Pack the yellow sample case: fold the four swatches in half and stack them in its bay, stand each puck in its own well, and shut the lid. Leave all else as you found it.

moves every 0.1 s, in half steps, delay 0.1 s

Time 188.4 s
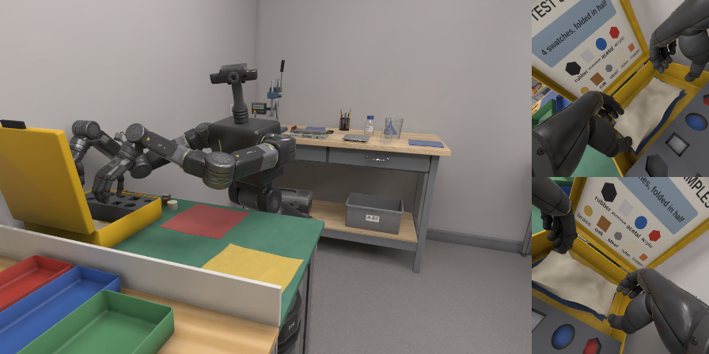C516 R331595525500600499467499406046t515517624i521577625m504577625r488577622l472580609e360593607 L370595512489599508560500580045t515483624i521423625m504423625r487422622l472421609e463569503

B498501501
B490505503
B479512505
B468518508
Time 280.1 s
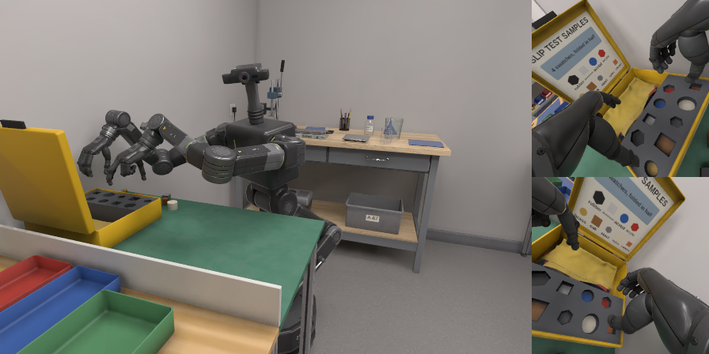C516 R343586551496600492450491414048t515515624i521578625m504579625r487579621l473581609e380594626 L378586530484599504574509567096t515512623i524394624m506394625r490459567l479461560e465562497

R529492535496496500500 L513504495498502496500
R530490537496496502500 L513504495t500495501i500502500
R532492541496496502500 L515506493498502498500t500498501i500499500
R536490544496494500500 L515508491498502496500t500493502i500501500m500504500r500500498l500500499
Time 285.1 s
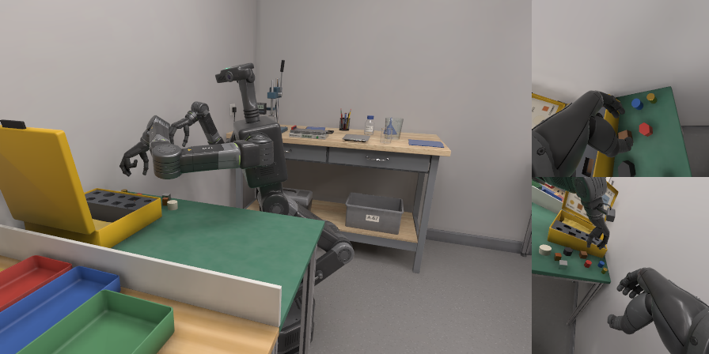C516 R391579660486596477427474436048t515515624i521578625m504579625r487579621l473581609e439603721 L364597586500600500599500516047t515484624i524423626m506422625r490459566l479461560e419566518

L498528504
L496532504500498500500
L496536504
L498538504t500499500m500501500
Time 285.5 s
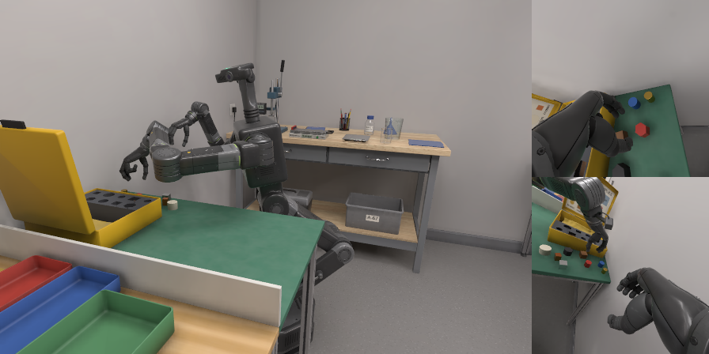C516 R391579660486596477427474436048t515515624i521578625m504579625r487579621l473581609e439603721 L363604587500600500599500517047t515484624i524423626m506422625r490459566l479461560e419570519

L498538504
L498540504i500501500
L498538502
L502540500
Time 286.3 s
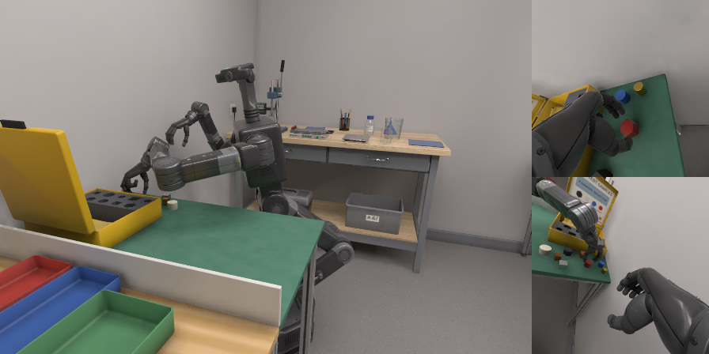C516 R391579660486596477427474436048t515515624i521578625m504579625r487579621l473581609e439603721 L362620588500600500599500517045t515483624i523424626m506423625r490459566l479461560e420578520

L502514498
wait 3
Lt500498500i500502500m500501500l500499500
L502500500t500494499i500504499m500503499r500500499l500499498
Lt500496500i500505500m500505500r500500501l501500500
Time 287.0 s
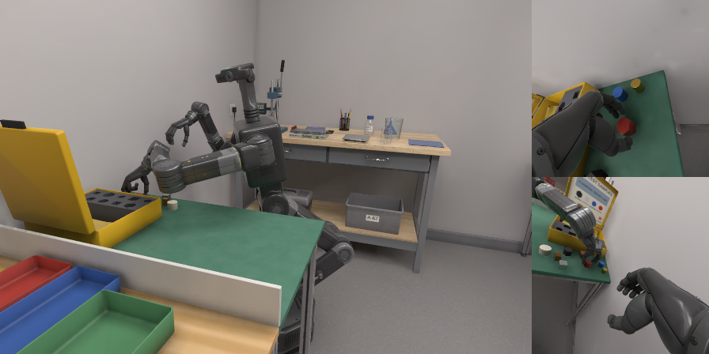C516 R391579660486596477427474436048t515515624i521578625m504579625r487579621l473581609e439603721 L362622588500600500599500517043t515482624i523425626m506424625r490459566l478461560e420580520

Lt500496500i500505500m500505500
Lt500497500i500504500m500504500l500500501
Lt500497500i500505500m500505500
Lt500497500i500505500m500505500
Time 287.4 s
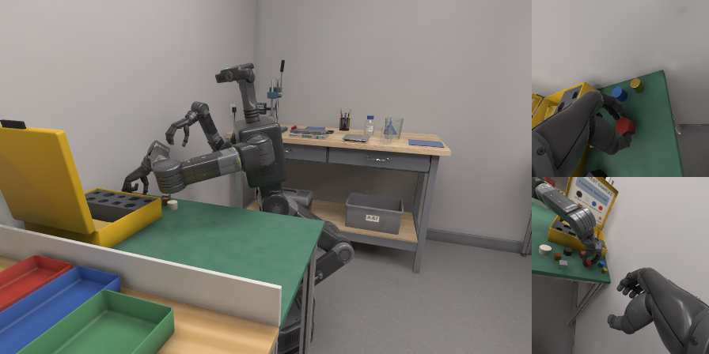C516 R391579660486596477427474436048t515515624i521578625m504579625r487579621l473581609e439603721 L362622588500600500599500517032t515477624i523430625m506429625r490459566l479461560e420580520

Lt500497500i500505500m500505500
Lt500501500i500501500m500505500
Li500501500m501500500
Lt500495499i500503499m500501499r500500499l500500499
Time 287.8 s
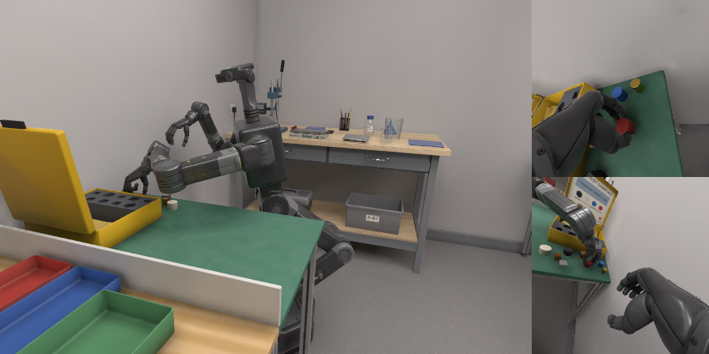C516 R391579660486596477427474436048t515515624i521578625m504579625r487579621l473581609e439603721 L362622588500600500599500517028t515477624i524434626m506434626r490459566l478461560e420580520

Lt501489498i499505498m500502498r500500497l501500497
Lt501491499i499504499m500503499
Lr500500497
Li500504499r499500497l501500497
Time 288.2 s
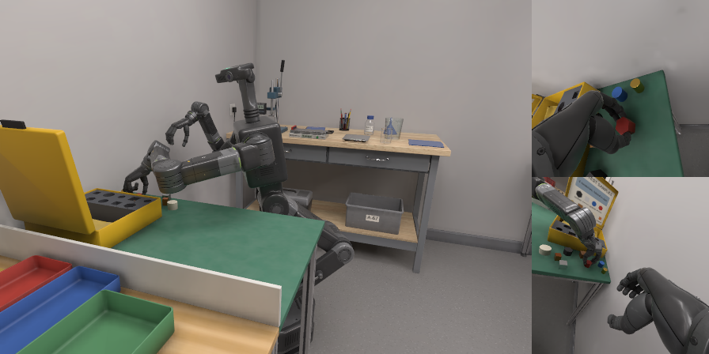C516 R391579660486596477427474436048t515515624i521578625m504579625r487579621l473581609e439603721 L362622588500600500599500517026t515475624i523434625m507434625r491460563l479461557e420580520

Li500505499
Lr500500497
Lr500500497l500500498
hold
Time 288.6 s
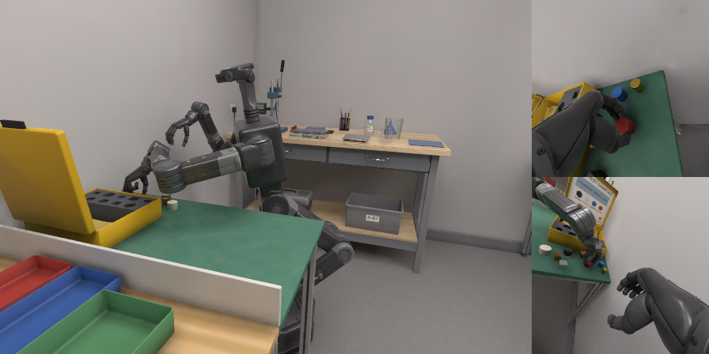C516 R391579660486596477427474436048t515515624i521578625m504579625r487579621l473581609e439603721 L362622588500600500599500517026t515475624i524434625m507434625r490460560l479461554e420580520

hold
Lr500499498l500499498
L502498496
hold
hold
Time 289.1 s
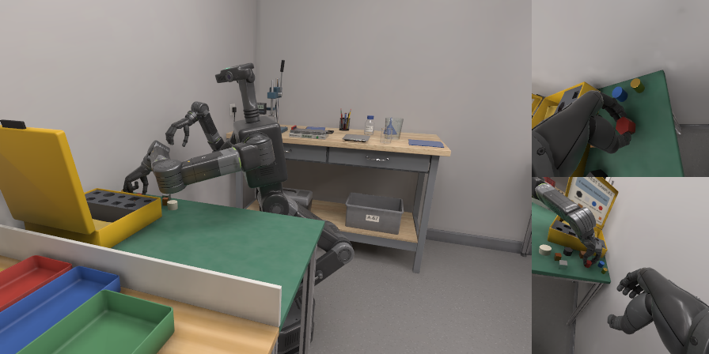C516 R391579660486596477427474436048t515515624i521578625m504579625r487579621l473581609e439603721 L362622588500600500599500517026t515475624i524434625m507434625r490459557l478459552e420580519

Lr499499499l500499500
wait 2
L500484498
L500470496
L499458494
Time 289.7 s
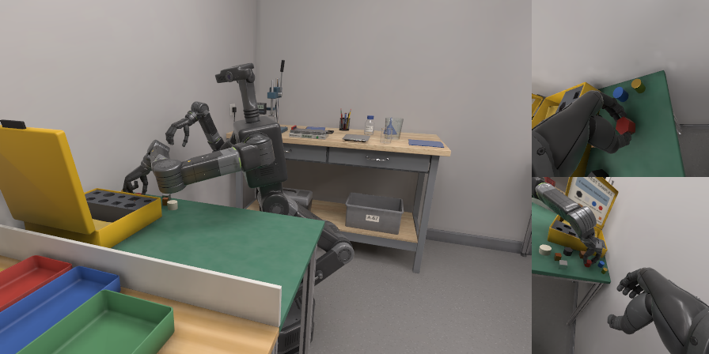C516 R390579660486596477427474436048t515515624i521578625m504579625r487579621l473581609e439603721 L362619588500600500599500517026t515475624i524434625m507434625r490458557l478459552e420578519

L497456490500502500500
L495454487
L493454485500504500500
L490450479500506500500
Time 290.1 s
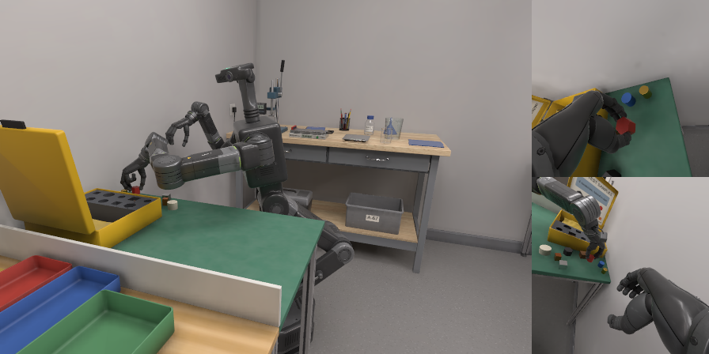C516 R391579660486596477427474436048t515515624i521578625m504579625r487579621l473581609e439603721 L361609585500600500599500514026t515475624i524434625m507434625r490458557l478459552e420574518

L485448470500510500500e504468480
L482450464500510500500e509468475
L478450460500512502500
L476458455500514502500
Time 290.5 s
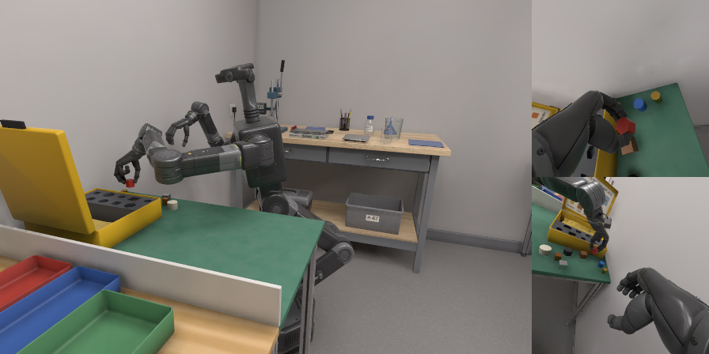C516 R391579660486596477427474436048t515515624i521578625m504579625r487579621l473581609e439603721 L356600578500600500600500506026t515475624i524434625m507434625r490458557l478459552e421568513

L475470453500514500500
L473484451500514500500
L471492449500516500500
L471498445500518500500
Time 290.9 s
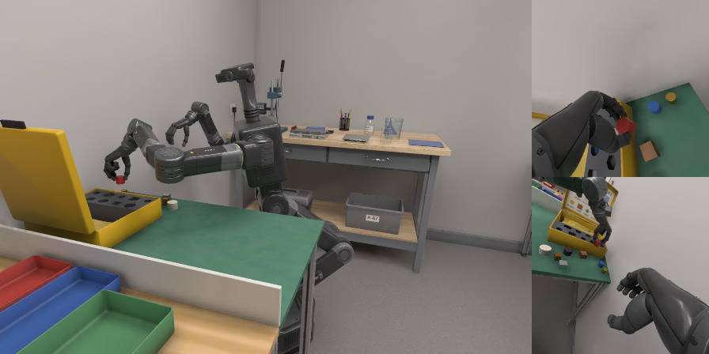C516 R390579660486596477427474436048t515515624i521578625m504579625r487579621l473581609e439603721 L350597568500600500600500495026t515475624i524434625m507434625r490458557l478459552e424567508

L468498440500518502500
L468498440500520502500
L468500440500520500500t502491498m499504499r500499499l500500499
L470500443500518500500t502489498i499505499
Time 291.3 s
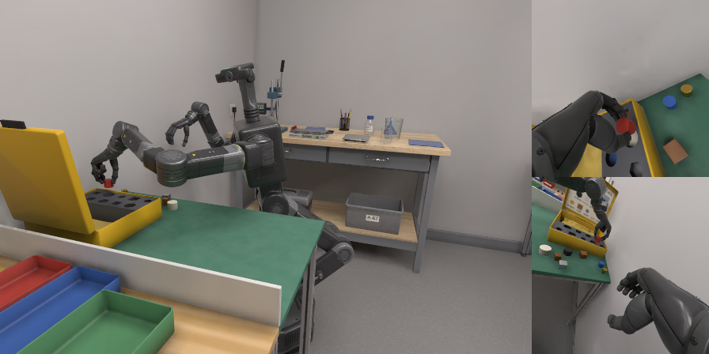C516 R391579660486596477427474436048t515515624i521578625m504579625r487579621l473581609e439603721 L344597558500600499599500483026t515475624i524434625m506434625r490458557l478459552e426568504

L471500447500516502500t502489497m499505498
L475498453500514502500t501488497i499507498m500506498
L478498460500512500500i499508498
L483500468500508500500
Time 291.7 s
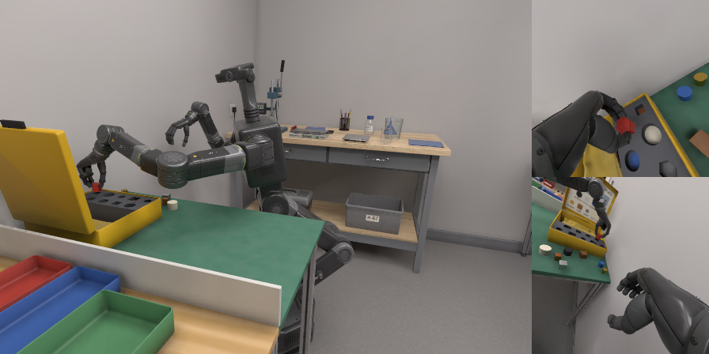C516 R391579660486596477427474436048t515515624i521578625m504579625r487579621l473581609e439603721 L338597548500600499596500473025t516474624i524434625m506434625r490457556l478459551e427569503

L487506474500506502500t500490498i499507499m500504499
L492516481t500492498i499506499
L495524485500502500500e500504498
L499518492
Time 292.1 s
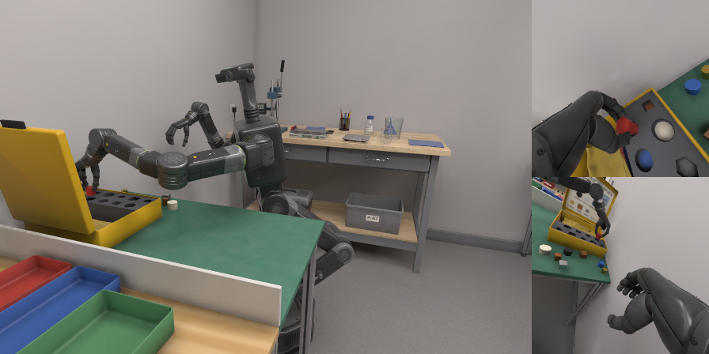C516 R391579660486596477427474436048t515515624i521578625m504579625r487579621l473581609e439603721 L336601544500600499595500470026t515475624i524435626m506434625r490457556l478459551e427570503

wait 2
L502498498
hold
L500500500
L500502502500498500500
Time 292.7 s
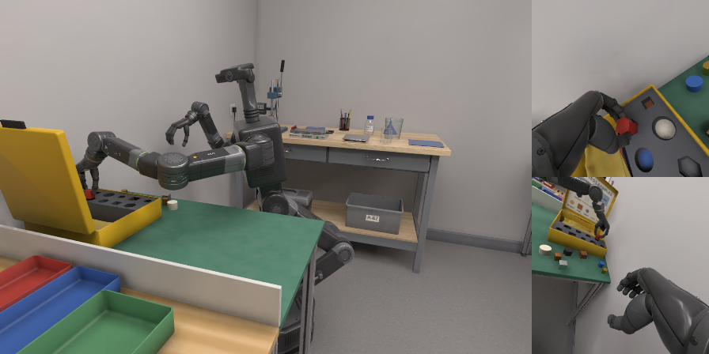C516 R391579660486596477427474436048t515515624i521578625m504579625r487579621l473581609e439603721 L335602543500600499595500470026t515475624i524435626m506435625r490457556l478459551e427570503

L500504504500496500500
L502504502
L504502500
hold
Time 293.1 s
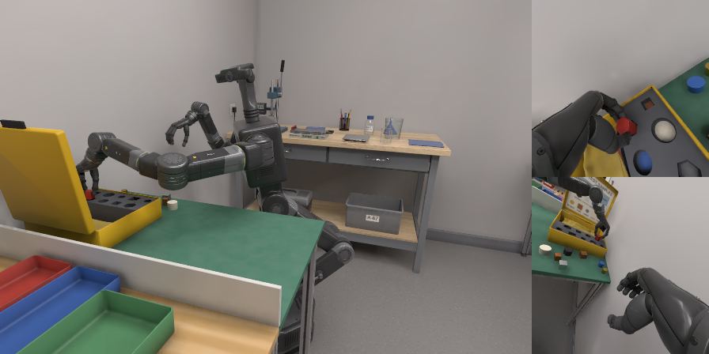C516 R391579660486596477427474436048t515515624i521578625m504579625r487579621l473581609e439603721 L335603544500600499596500472026t515475624i524435626m506435625r490457556l478459551e427570503

L502498498
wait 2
L502500500
L502502500
L502506500
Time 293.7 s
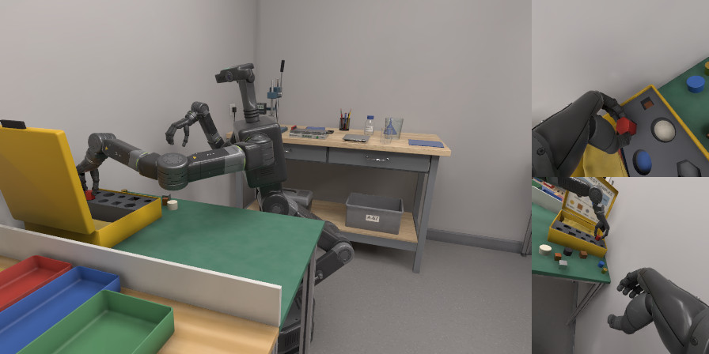C516 R391579660486596477427474436048t515515624i521578625m504579625r487579621l473581609e439603721 L335603544500600499596500472026t515475624i524435626m506435625r490457556l478459551e427571503

L502506500
L502504498
hold
L502498498
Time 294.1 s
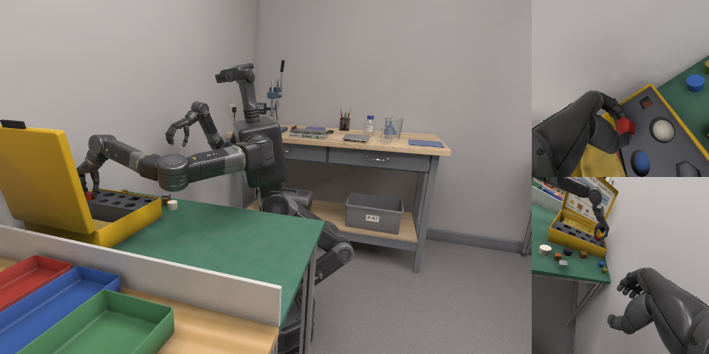C516 R391579660486596477427474436048t515515624i521578625m504579625r487579621l473581609e439603721 L335605544500600499596500471026t515475624i524435626m506435625r490457556l478459551e427571503

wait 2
L502504498
L502510498t501493499i499504499m500502499
L502510498t500498500i500501500m500501500
Lt500501500i500499500m500499500
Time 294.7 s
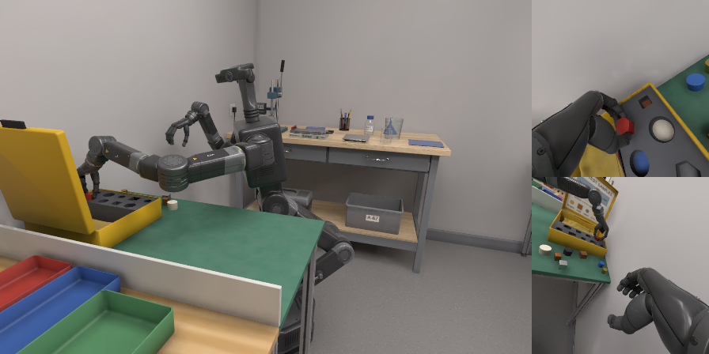C516 R391579660486596477427474436048t515515624i521578625m504579625r487579621l473581609e439603721 L335607544500600499596500471026t515476624i524435626m506434625r490457556l478459551e427572503

Lt500501500m500499500
Lt500502500i500498500m500498500
Lt500502500i500497500m500497500
Lt500505500i500492500m500493500r500501501l500501501
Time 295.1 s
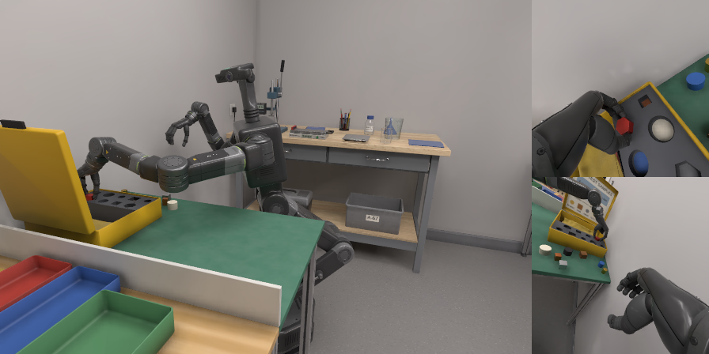C516 R391579660486596477427474436048t515515624i521578625m504579625r487579621l473581609e439603721 L335607544500600499596500471030t515478624i524433626m506433625r490457556l478459551e427572503

Lt500504500i500491499r500503503l501502503
Lt500501500i500492499r500502506l500501504
Li500497500r500501504l501501503
Li500501500r500500503l501500505
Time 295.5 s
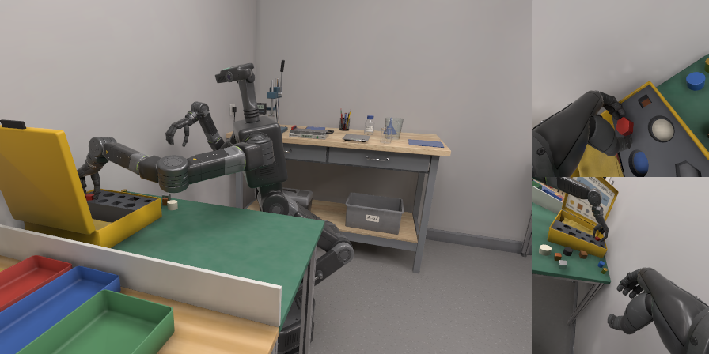C516 R391579660486596477427474436048t515515624i521578625m504579625r487579621l473581609e439603721 L335607544500600499596500472041t515481624i524424625m506426625r490460560l478460554e427572503

Lr500500502
Li500502500r500500502l501500504
Lr500500502l500500502
Lr500500502
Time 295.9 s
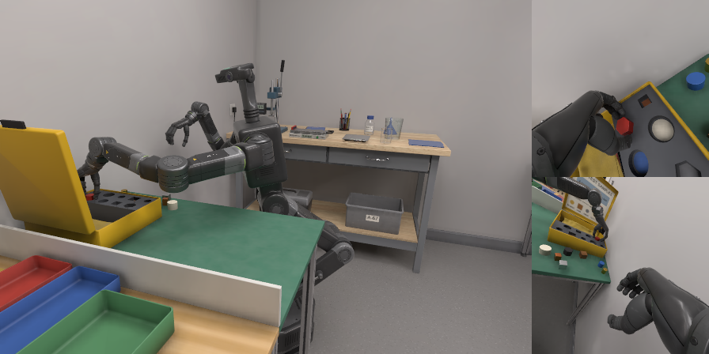C516 R391579660486596477427474436048t515515624i521578625m504579625r487579621l473581609e439603721 L335607544500600499596500472039t515480624i524426625m506426625r490460564l478461559e427572503

Lr500500502
L502492500r500500502
L502480500
L502468500
L504464502500498500500
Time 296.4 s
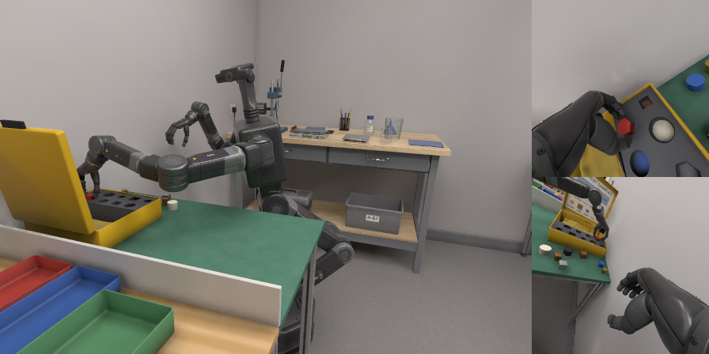C516 R391579660486596477427474436048t515515624i521578625m504579625r487579621l473581609e439603721 L335603544500600499596500472039t515480624i524426625m506426625r490460566l478461559e427571503

L503468510500494500500
L504480517500490500500
L506490523500486502500t500501500m500499500
L507494529502482502500
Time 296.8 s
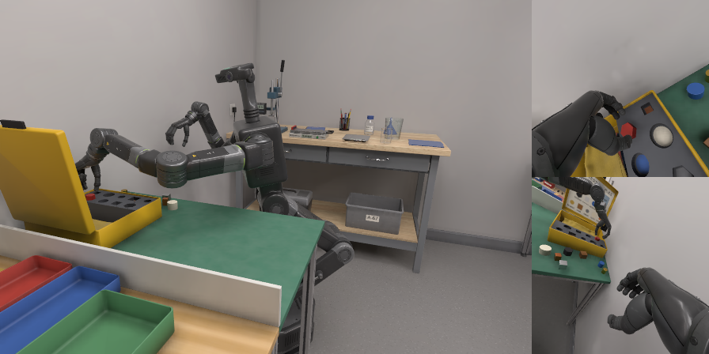C516 R391579660486596477427474436048t515515624i521578625m504579625r487579621l473581609e439603721 L335600547500600499598500478039t515480624i524426625m506426625r490460566l478461559e426569504

L508494537502478502500t500502500i500499500m500499500
L509492547502474502500m500499500
L508494555502470502500t500502500i500498500m500498500
L510496559502466500500i500498500
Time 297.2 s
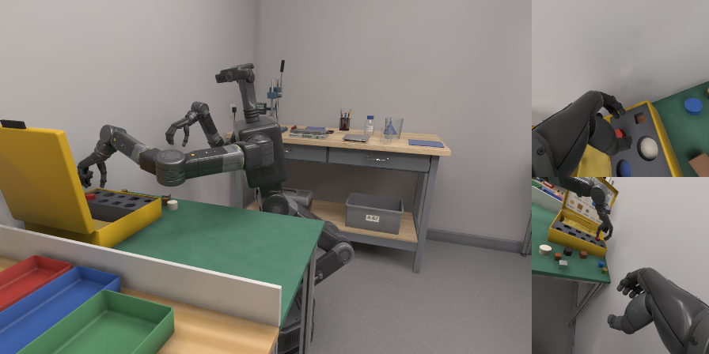C516 R391579660486596477427474436048t515515624i521578625m504579625r487579621l473581609e439603721 L337599557498600500600502496042t515482624i524425625m506424626r490460566l478461559e424568508

L512498564502464500500t500502500i500498500m500498500e475486546
L512496564502464502500
L510496559500466502500i500499500
L510496557502466502500
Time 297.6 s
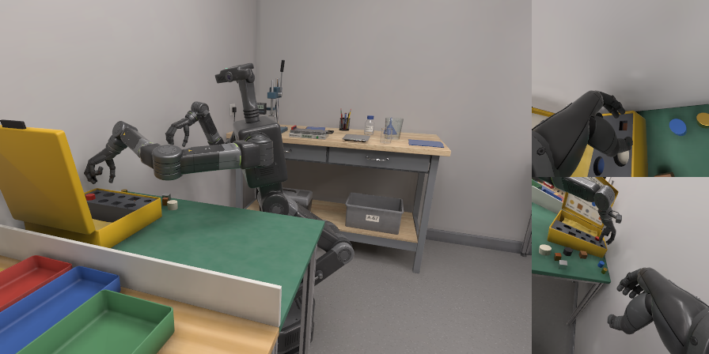C516 R391579660486596477427474436048t515515624i521578625m504579625r487579621l473581609e439603721 L338599570497600501598503521046t515484624i524423625m506422626r490460566l478461559e419566518

L510504555502466502500
L511516551502468502500
L509534551502470500500
L507546545502472500500
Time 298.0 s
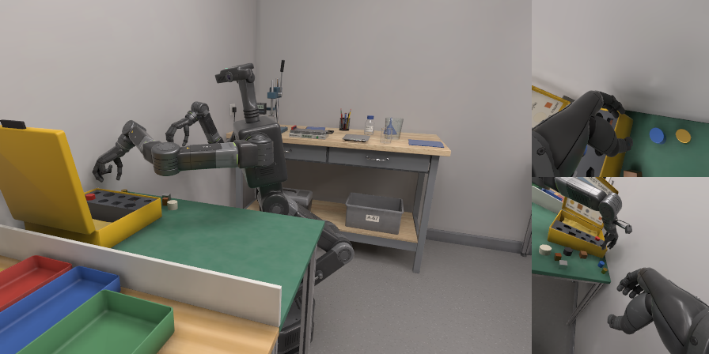C516 R391579660486596477427474436048t515515624i521578625m504579625r487579621l473581609e439603721 L340602581496600501590503543046t515484624i524423625m506422626r490460566l478461559e415567530

L508554539500476502500
L507554529500482502500
L506552519500490500500e499522528
L505548511e500518516
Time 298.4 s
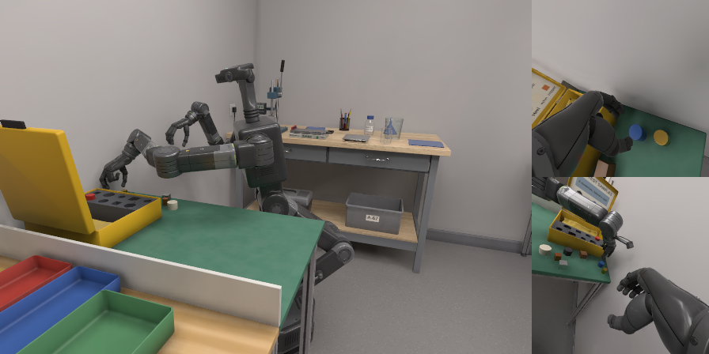C516 R391579660486596477427474436048t515515624i521578625m504579625r487579621l473581609e439603721 L341615588495600501584503555046t515484624i524423625m506422626r490460566l478461559e414573538

L504542504
L502540502
L502526500
L502512500
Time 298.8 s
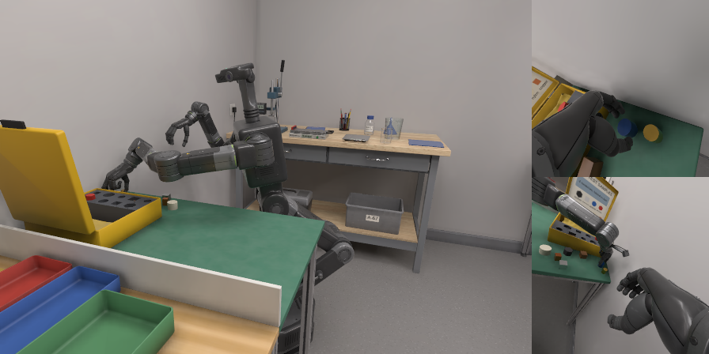C516 R390579660486596477427474436048t515515624i521578625m504579625r487579621l473581609e439603721 L341622589496600501584503554046t515484624i524423625m506422626r490460566l478461559e414576539

hold
hold
Lt500497500i500503500m500503500
Lt500495500i500505500m500505500
Lt500495500i500505500m500505500
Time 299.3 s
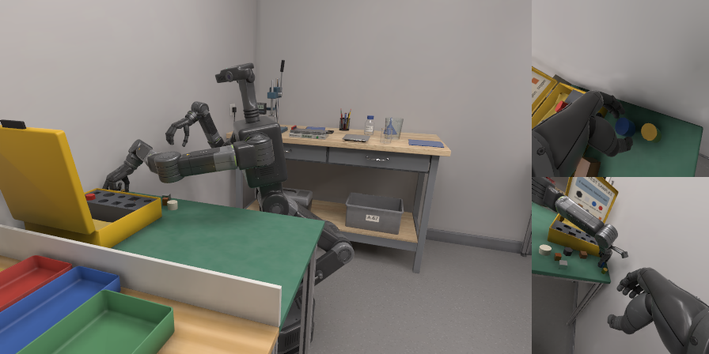C516 R391579660486596477427474436048t515515624i521578625m504579625r487579621l473581609e439603721 L341622589495600501584503554040t515481624i524426625m506426626r490460566l478461559e414577539

Lt500495500i500505500m500506500
Lt500496500i500505500m500506500
Lt500496500i500505500m500506500
Lt500496500i500505500m500506500
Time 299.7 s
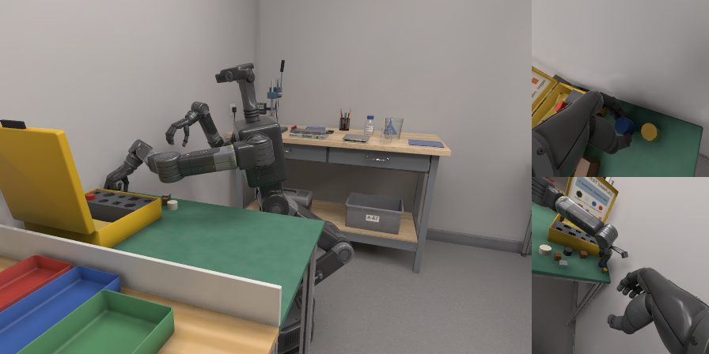C516 R391579660486596477427474436048t515515624i521578625m504579625r487579621l473581609e439603721 L341622589495600501584503554030t515477624i524431625m506432626r490460566l478461559e414577539

Lt500501500i500506500m500506500
Lt500498499i500501499m500501499
Lt501492498i499502499m500502498r500500499l501500499
Lt501486497i499502499m500503498r500500497l501500497
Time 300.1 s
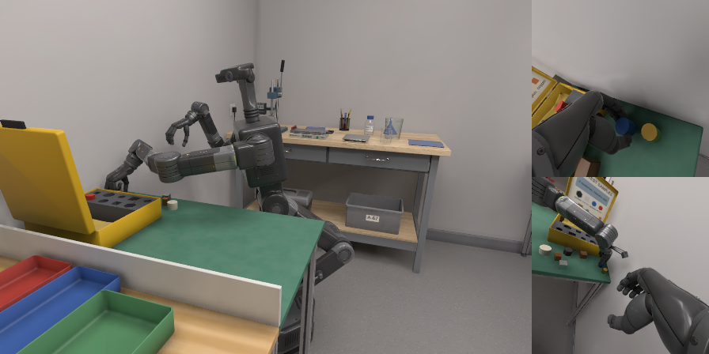C516 R391579660486596477427474436048t515515624i521578625m504579625r487579621l473581609e439603721 L341622589495600501584503554029t515477624i524433625m506434625r490460566l479461559e414577539

Lt501487497i499504499m500505498
Li499506499r500500497
Lm500506498r500500497l500500498
Lt500490498l501500498
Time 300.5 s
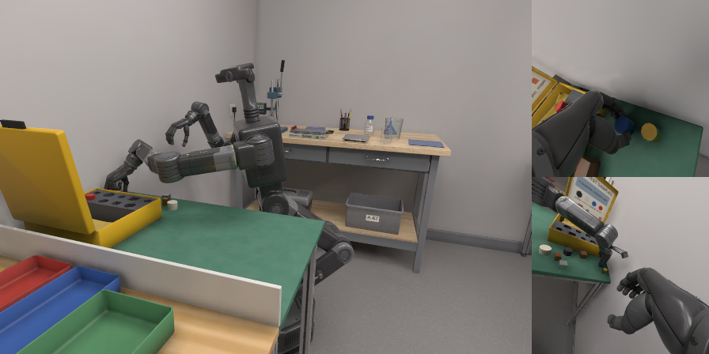C516 R391579660486596477427474436048t515515624i521578625m504579625r487579621l473581609e439603721 L341622589495600501584503554027t515475624i524433626m506434625r490460562l479461556e414577539

Lr500500497l500499498
Lr500499497l500499498
hold
L502490498t501489498r500499497l500499498
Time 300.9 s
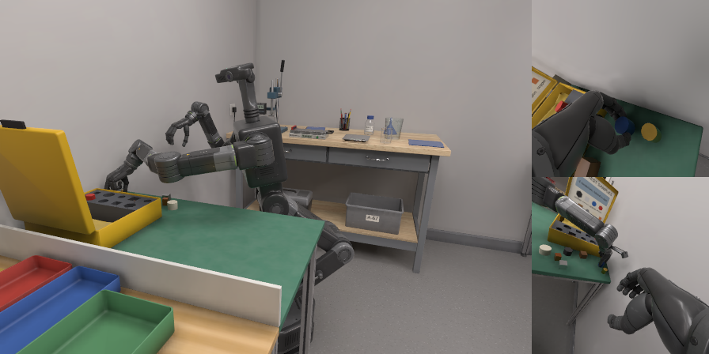C516 R391579660486596477427474436048t515515624i521578625m504579625r487579621l473581609e439603721 L341622589495600501584503554027t515476624i524433626m506434625r490460559l479459553e414577539

L502478496
L503464494
L503458492r500499499l500499499
L505452488500502500500
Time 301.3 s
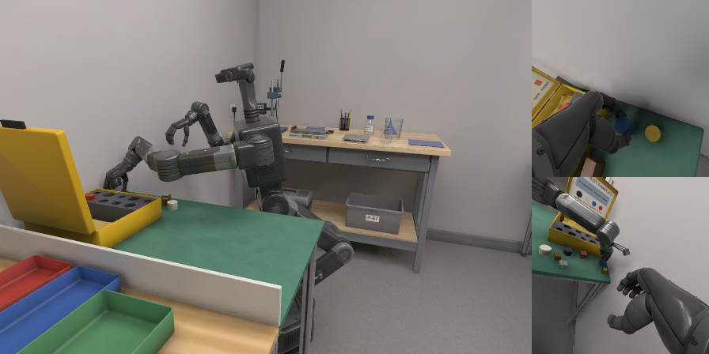C516 R391579660486596477427474436048t515515624i521578625m504579625r487579621l473581609e439603721 L341616588495600501584503554027t515476624i524433626m506434625r490459557l478459552e414574538

L506452484500504500500
L504446480r500498499
L506440477500504500500e502468476
L507440471500506500500e505466468
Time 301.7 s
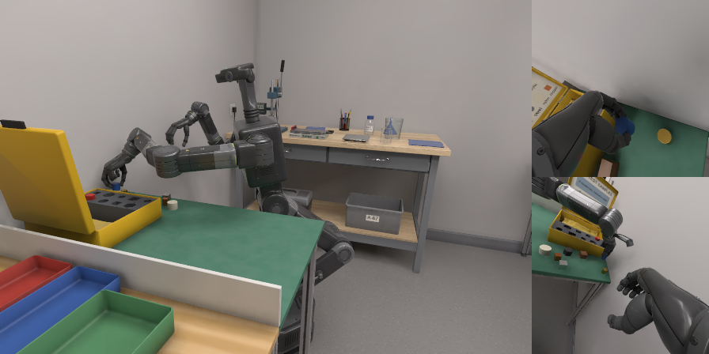C516 R391579660486596477427474436048t515515624i521578625m504579625r487579621l473581609e439603721 L342606584495600501585503552027t515476624i524433626m506434625r490457556l478458551e414569534

L508440465500508500500
L508454459500510500500
L511470455500510500500
L511486451500510500500
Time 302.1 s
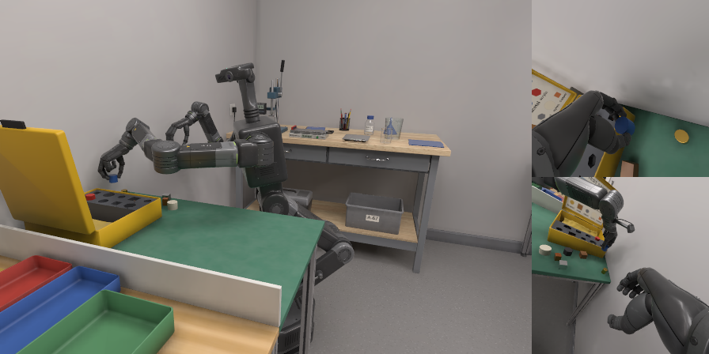C516 R391579660486596477427474436048t515515624i521578625m504579625r487579621l473581609e439603721 L343597577495600501588504547027t515476624i524433626m506434625r490457556l478458551e416565526

L512494445502512500500
L513498435502516500500
L515500429500518500500e531504431
L516498425500518500500e535502429
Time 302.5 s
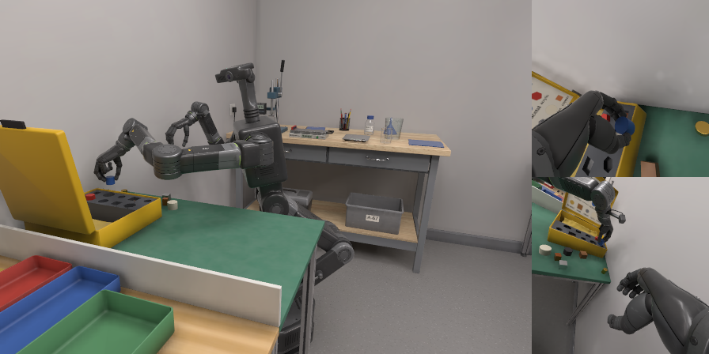C516 R391579660486596477427474436048t515515624i521578625m504579625r487579621l473581609e439603721 L346597562495600502593504536027t515476624i524433626m506434625r490457556l478458551e421566513

L516498427500516500500e537504435
L513500431500516500500e536508441
L513498435500514500500
L512498443500512500500
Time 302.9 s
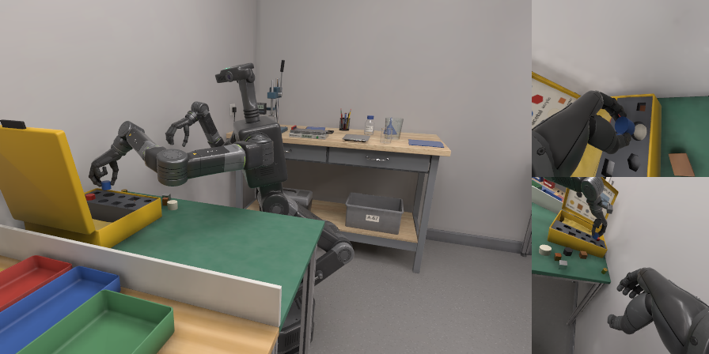C516 R391579660486596477427474436048t515515624i521578625m504579625r487579621l473581609e439603721 L348597550496600502596504526027t515476624i524433626m506434625r490457556l478458551e429567500

L511498451500510500500
L510502461500508500500
L507506469
L506514479500502500500
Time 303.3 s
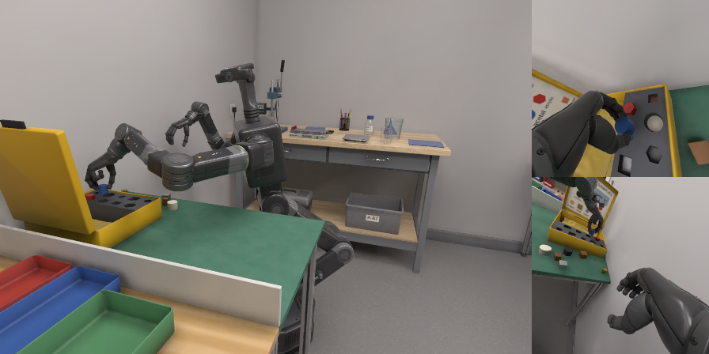C516 R391579660486596477427474436048t515515624i521578625m504579625r487579621l473581609e439603721 L349598542496600502598504521027t515476624i524433626m506434625r490457556l478458551e434569494

L504526484500502500500
L503526488
L503514494
hold
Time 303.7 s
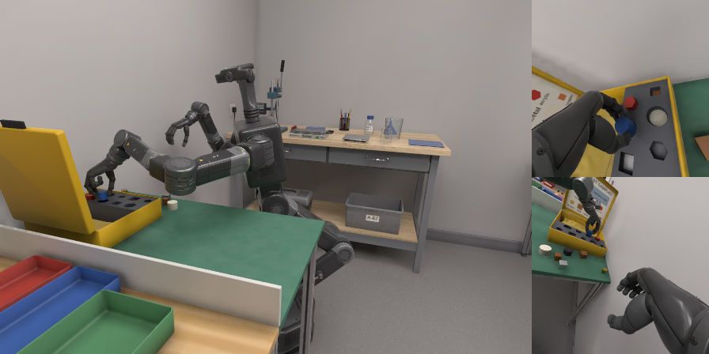C516 R390579660486596477427474436048t515515624i521578625m504579625r487579621l473581609e439603721 L350602539496600503598503520027t515476624i524433626m506434625r490457556l478458551e436571493

hold
L502500498
L502502498
L502504498
L502504498
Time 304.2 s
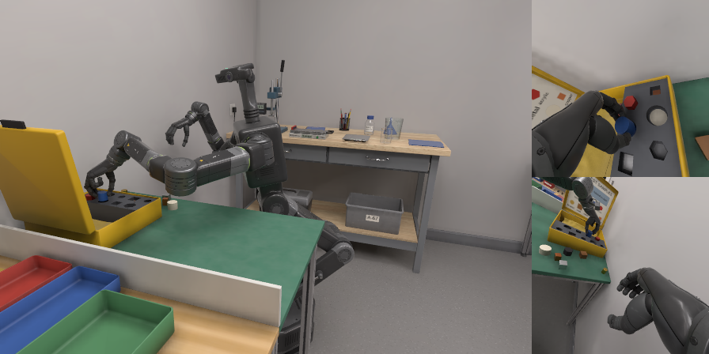C516 R391579660486596477427474436048t515515624i521578625m504579625r487579621l473581609e439603721 L350603539496600502598504520027t515476624i524433626m506434625r490457556l478458551e436571493

L502508498
L502510498
hold
L502500500
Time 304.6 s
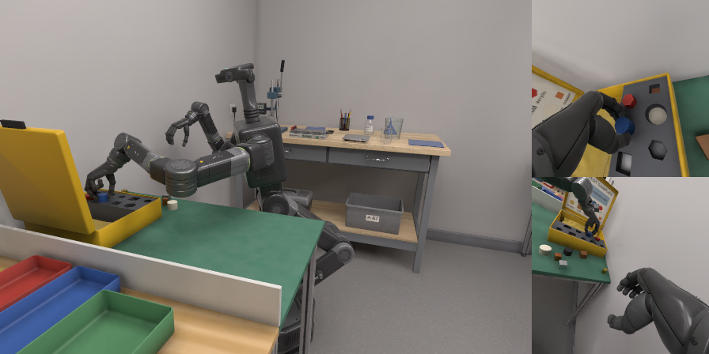C516 R391579660486596477427474436048t515515624i521578625m504579625r487579621l473581609e439603721 L350605539496600502598503520027t515476624i524433626m506434625r490457556l478458551e436572492

L502498500
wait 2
L502506498
L502512498t501492499i500504499m500504499
L502510498t500497500i500501500m500501500
